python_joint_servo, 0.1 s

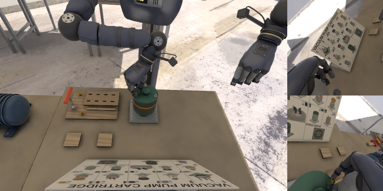R joints 68 3 -97 103 38 -114 130, 429 38 1000, 3 -2 -100, 83 -55 3, 2, tips 16 34 124, 16 58 125, 7 45 63, -10 43 56, -22 42 51. L joints 39 102 -44 126 93 -43 3, 418 371 1150, 1 -1 -100, -91 42 -1, 15, tips 17 -26 106, 17 -68 108, 7 -44 74, -10 -40 66, -21 -39 59. Torso joints 839. Base. Camera 865 143 1490, -65 -11 -75, -23 97 6
right.servo_j([1.183, 0.049, -1.692, 1.801, 0.655, -1.998, 2.264])
right.gripper.move(0.002)
right.move_thumb(0.016, 0.034, 0.124)
right.move_index(0.016, 0.058, 0.125)
right.move_middle(0.007, 0.045, 0.063)
right.move_ring(-0.010, 0.043, 0.056)
right.move_little(-0.022, 0.042, 0.051)
left.servo_j([0.673, 1.783, -0.765, 2.191, 1.629, -0.754, 0.052])
left.gripper.move(0.015)
left.move_thumb(0.017, -0.026, 0.106)
left.move_index(0.017, -0.068, 0.108)
left.move_middle(0.007, -0.044, 0.074)
left.move_ring(-0.010, -0.040, 0.066)
left.move_little(-0.021, -0.039, 0.059)
torso.move(0.839)
base.move(0.000, 0.000, 0.000)

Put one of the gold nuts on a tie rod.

right.servo_j([1.188, 0.051, -1.697, 1.801, 0.661, -1.994, 2.266])
right.gripper.move(0.005)
right.move_thumb(0.016, 0.032, 0.124)
right.move_index(0.016, 0.061, 0.125)
right.move_little(-0.021, 0.041, 0.052)
left.servo_j([0.673, 1.782, -0.764, 2.191, 1.628, -0.756, 0.054])
left.move_thumb(0.017, -0.026, 0.107)
